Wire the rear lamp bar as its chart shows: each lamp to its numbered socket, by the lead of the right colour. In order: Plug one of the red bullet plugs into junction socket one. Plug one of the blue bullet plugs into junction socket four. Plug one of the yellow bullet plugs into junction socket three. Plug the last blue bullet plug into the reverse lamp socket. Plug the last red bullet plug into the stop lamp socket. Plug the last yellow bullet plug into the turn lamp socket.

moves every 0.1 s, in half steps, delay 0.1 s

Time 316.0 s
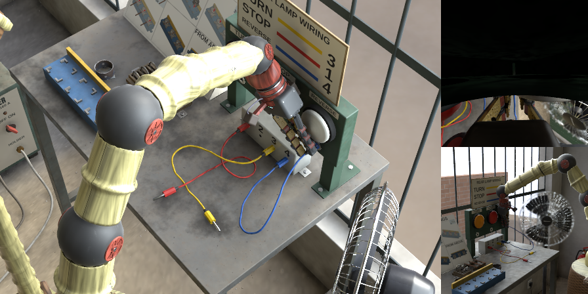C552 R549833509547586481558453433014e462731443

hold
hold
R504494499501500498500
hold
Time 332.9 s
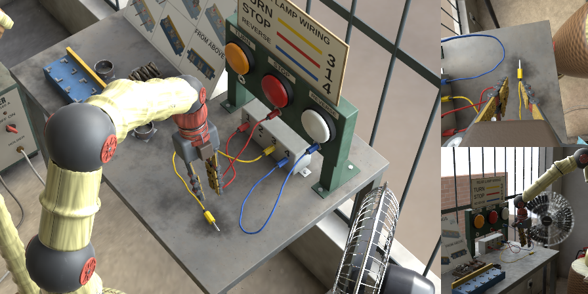C552 R492851492516597482417503444029e445724427

R490520482498504501500e505506511
R495506491e504502505
Re504502505
hold
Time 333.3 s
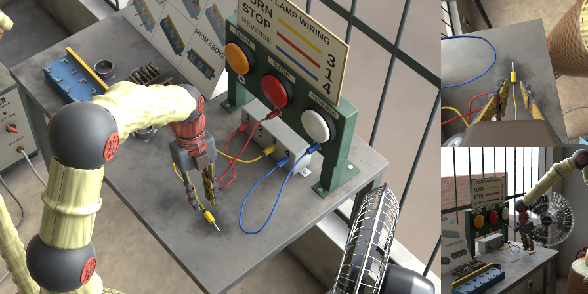C552 R489857488514597478414500449029e446725429

hold
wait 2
R502508493e503514503
R503522491
R505532488
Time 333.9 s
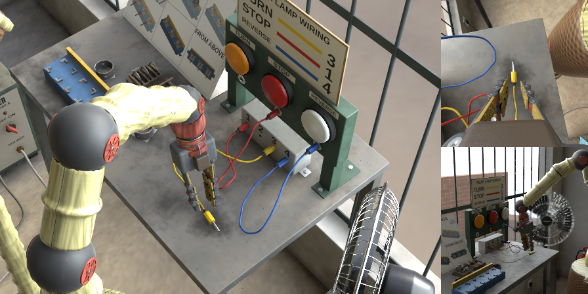C552 R490859487513597478414500448029e446726429

R506530492
R503524491
R500514494
hold
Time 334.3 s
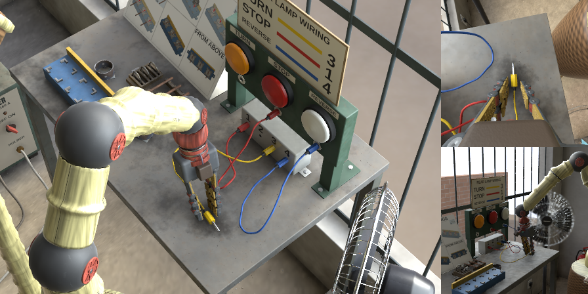C552 R491865486513597478414500448029e448728432

R499502496
hold
R499502496501498502471
hold
R499502496498500501500
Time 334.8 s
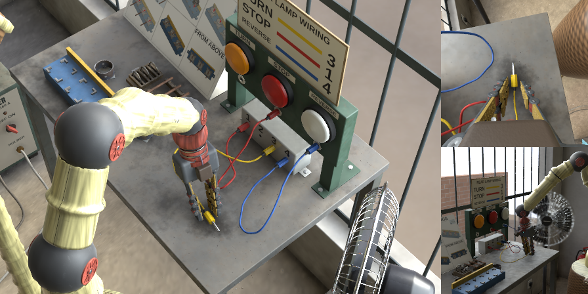C552 R491865486514597479415501448029e447728431

hold
hold
hold
hold
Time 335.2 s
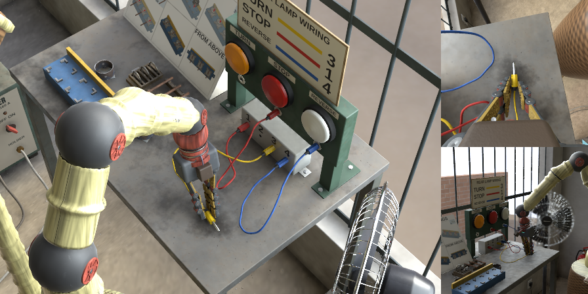C552 R491865486514597478415501448015e448728432

hold
hold
hold
R499486496
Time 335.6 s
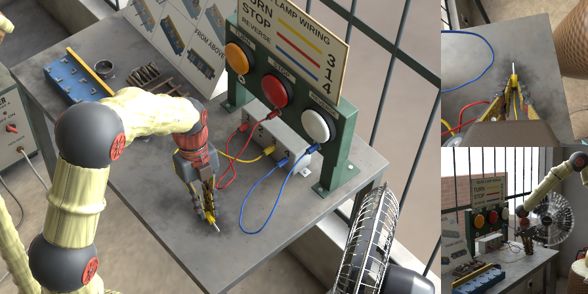C552 R491865486514597478415500448014e448728432

R499470496
R499440498506492498500
R498418501511482495500
R497416503516472489500
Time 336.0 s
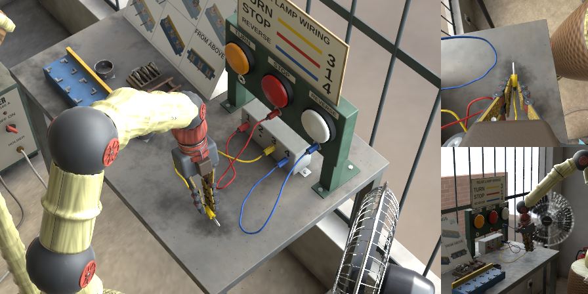C552 R491857486515597481417502444014e445726427

R495428506517466487500
R498438513516462485500
R500442521513460481500
R498444536507456481500
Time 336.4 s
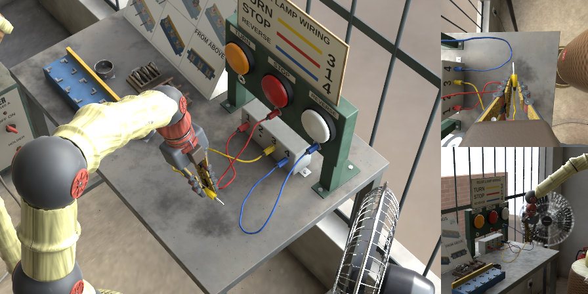C552 R490843488527596496432516429014e436722410

R499446554499450484500
R499462575488444487500
R502482589480442487500
R501494596475442485500
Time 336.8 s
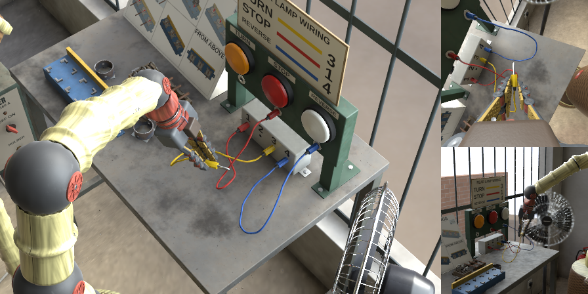C552 R490833502538592507470520407014e434721407

R501496594473444485500
R500496585469448488500
R500498577467452493500
R501498566462460499500
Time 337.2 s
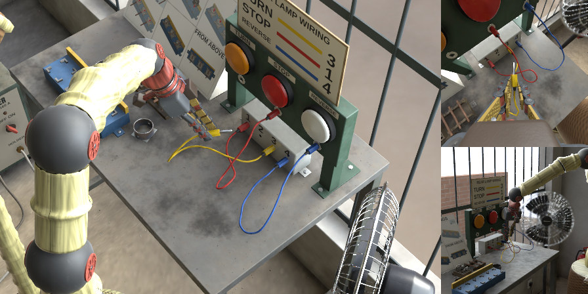C552 R490833522544590503510498401014e438724426

R501498558459464504500
R503498553458466506500
R505498553460466506500
R508498560463462503500
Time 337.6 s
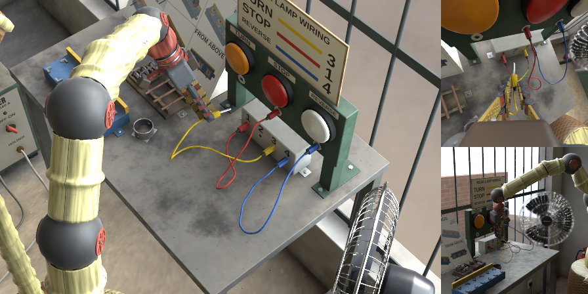C552 R491833535543589487537469412014e442731447

R512498567469460501500
R519498565480468497500
R527500555493480496500
R525498534499490498500
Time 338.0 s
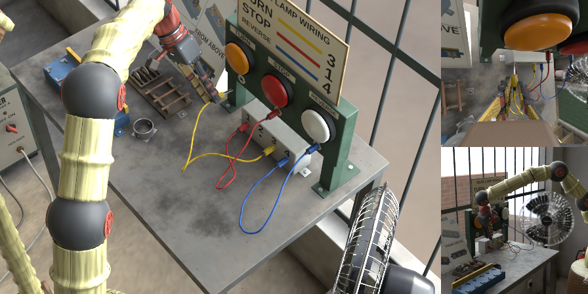C552 R494833550547586480556453432014e444740464

R520496517
hold
hold
hold
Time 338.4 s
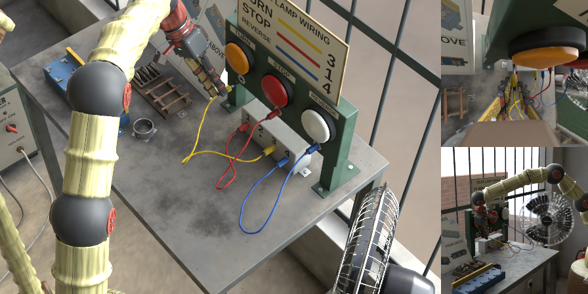C552 R498833554548586481558453433014e445743468

hold
hold
R504494501500498500500
R510492505
R512494507
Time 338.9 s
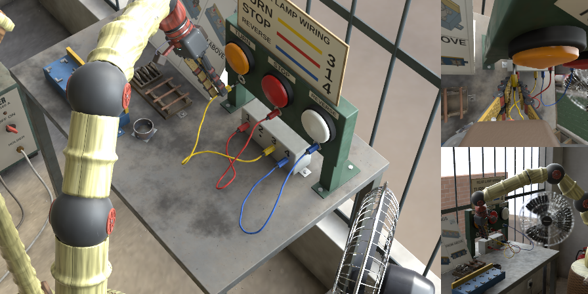C552 R498833554548586482558453434014e445743468

R512496507
R513496509
R513496509
R515496508502498499500
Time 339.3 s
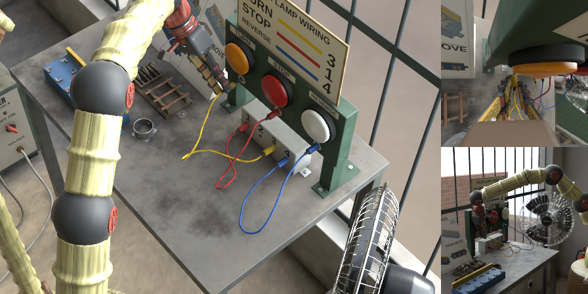C552 R500833556548586482558453434014e447745470

R515496510
R519496513
R519496513
R521496515
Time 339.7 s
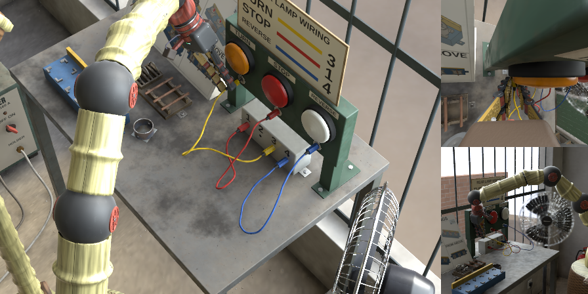C552 R503833558548586482559453434014e448747472

R524496516
R517496509
R512496507
R509498503
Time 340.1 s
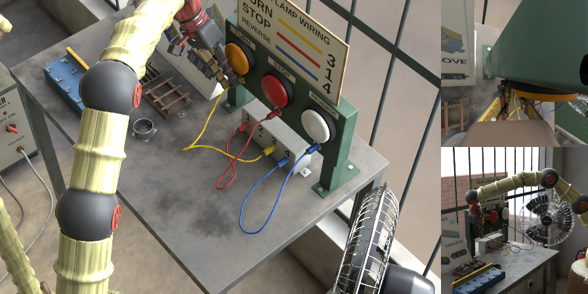C552 R505833560547586481559453434014e450749474

R504498501
hold
hold
R506496500501500498514
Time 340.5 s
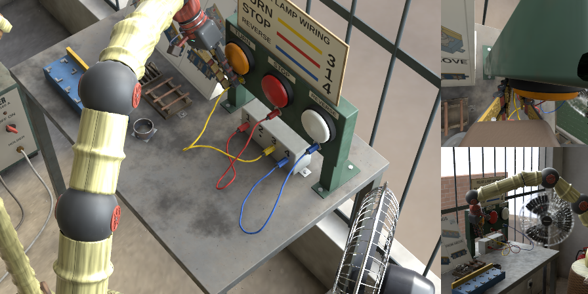C552 R505833560548586482559453434014e450749474

hold
hold
hold
hold
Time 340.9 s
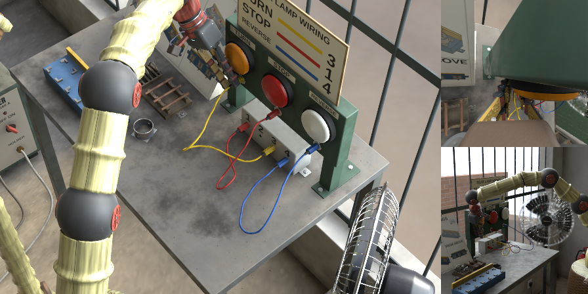C552 R505833560548586481559453434015e450749474

hold
R499496496
hold
hold
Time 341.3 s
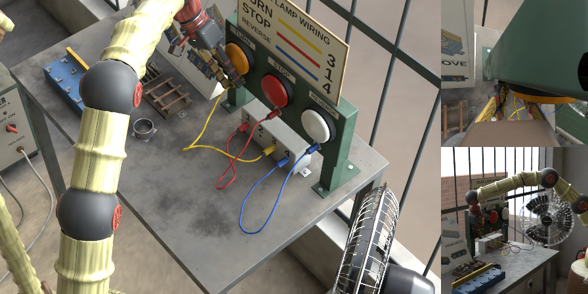C552 R506833561548586482559453434028e450749474

hold
R489488497
R477474494502500499500
R459450489506498500500
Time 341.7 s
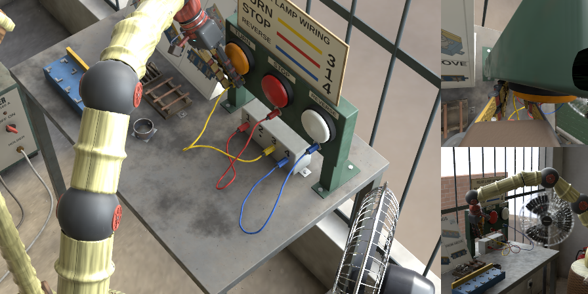C552 R506833561548586482559453434028e449748474

R447436482513498502500
R446436472523498501500
R453448462532498501540
R452450452537496504540
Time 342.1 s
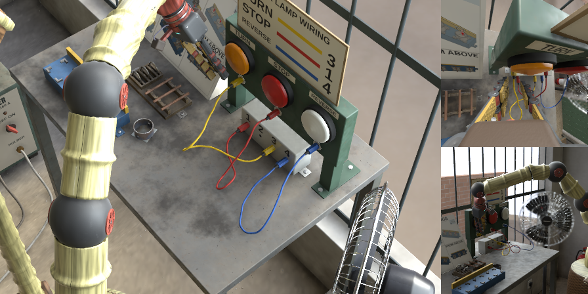C552 R497823559548587489560458432028e444739462

R448444445536496508540
R440438439533496511540
R438438437529498512540
R438440437527500513540
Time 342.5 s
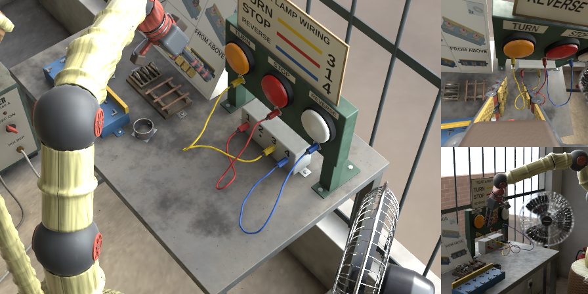C552 R486812548546588513563479425035e438725435

R443442442524500510533
R455454455516502506500
R471468471507502504500
R486486488
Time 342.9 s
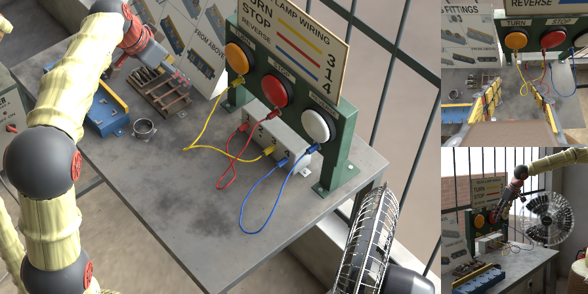C552 R473799534540586532564499423074e433720411

hold
hold
hold
hold
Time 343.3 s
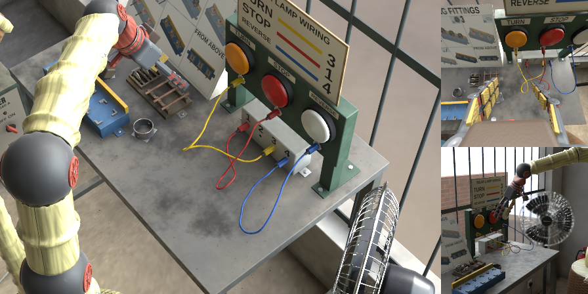C552 R471798533539587532564500423080e433720409

hold
hold
hold
hold
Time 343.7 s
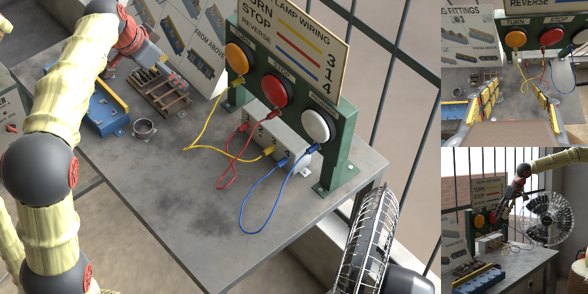C552 R471798533539587532564500423080e433720409

hold
hold
hold
hold
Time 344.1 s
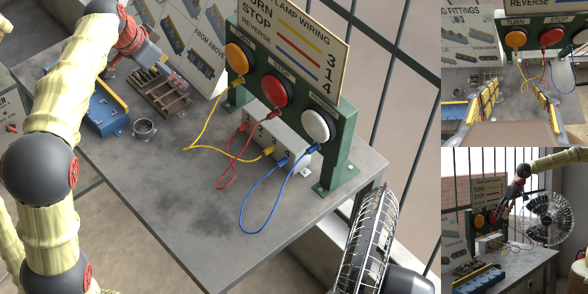C552 R471798533539587532564500423080e433720409

hold
hold
hold
hold
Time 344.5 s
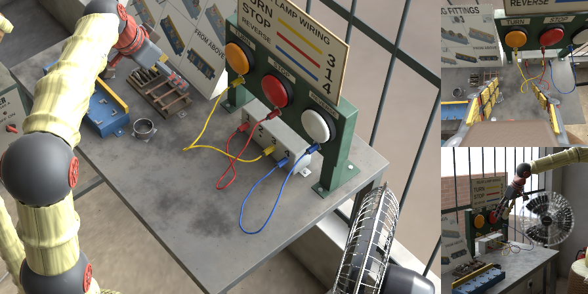C552 R471798533539587532564500423080e433720409

done
